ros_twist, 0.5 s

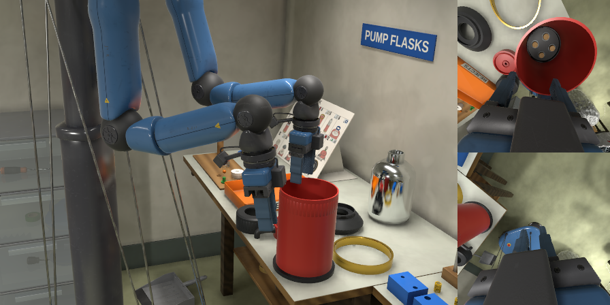R 411 -304 264, 17 -3 -98, -15 -99 0, 24. L 463 32 243, -1 0 -100, -34 -94 0, 70. Base. Camera 499 -1236 735, -17 93 -33, 98 19 2

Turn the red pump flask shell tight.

right_twist: {linear: {x: 0.000, y: 0.000, z: 0.000}, angular: {x: 0.00, y: 0.00, z: 0.00}}
right_gripper: {position: 0.024}
left_twist: {linear: {x: 0.045, y: 0.010, z: -0.010}, angular: {x: 0.00, y: 0.01, z: 1.67}}
left_gripper: {position: 0.083}
cmd_vel: {linear: {x: 0.000, y: 0.000}, angular: {z: 0.000}}
